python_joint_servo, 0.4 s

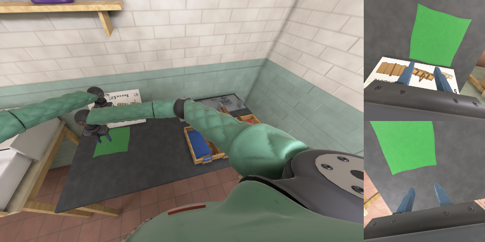R joints 66 0 -86 81 65 -89 88, 697 289 207, 0 0 -100, -13 -99 0, 50. L joints 78 38 -96 79 -97 75 34, 903 262 206, 0 0 -100, 13 99 0, 50. Torso joints 927. Base. Head -20 48. Camera 143 -20 864, 62 -23 -75, -34 -94 1
right.servo_j([1.154, -0.004, -1.503, 1.410, 1.139, -1.562, 1.532])
right.gripper.move(0.050)
left.servo_j([1.360, 0.669, -1.676, 1.373, -1.700, 1.305, 0.600])
left.gripper.move(0.050)
torso.move(0.927)
base.move(0.000, 0.000, 0.000)
head.move(-0.350, 0.837)

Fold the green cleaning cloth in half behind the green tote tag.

right.servo_j([1.143, -0.019, -1.509, 1.375, 1.129, -1.547, 1.516])
left.servo_j([1.346, 0.661, -1.677, 1.345, -1.703, 1.291, 0.581])
